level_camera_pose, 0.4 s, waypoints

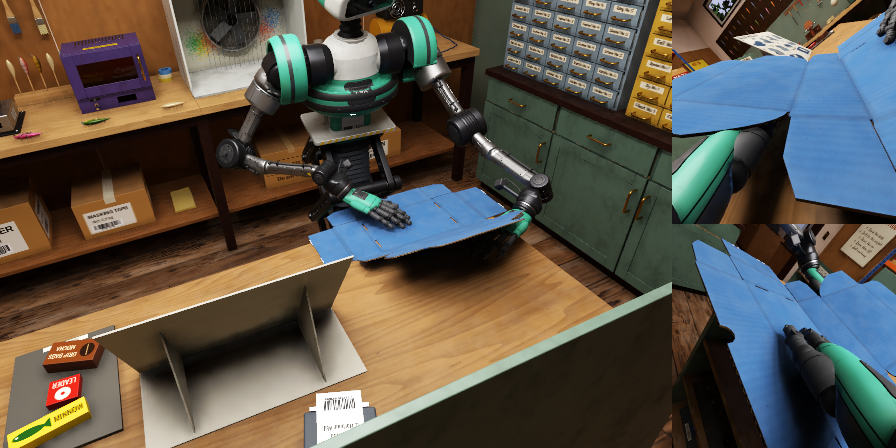R 70 823 1125, 23 97 -11, 87 -26 -41, 31, tips 55 104 74, 26 144 96, 4 155 100, -18 145 97, -40 125 83. L 345 802 947, -33 90 -29, 68 44 58, 29, tips 56 -104 75, 26 -142 100, 5 -153 102, -18 -145 97, -40 -121 88. Base. Camera 1584, -4 58 81, 100 6 0
R517706531523597489587474459031t500500500i500500500m500500500r500500500l500500500 L586701487467590471568544558029t500500500i500500500m500500500r500500500l500500500 B500500500

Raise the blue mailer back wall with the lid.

R516710532516598493589482458016i501494507m499484516r501492508 L578689494454588485569546556028t501500500i500498496r500501501l500499498
